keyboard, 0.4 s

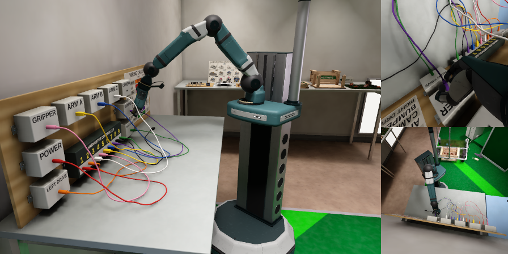R -288 334 1299, -47 69 55, -13 56 -82, 10, tips 17 29 106, 17 65 108, 7 43 74. Base. Camera 491, 0 31 95, 100 1 0

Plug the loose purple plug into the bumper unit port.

> f5 w2 x1
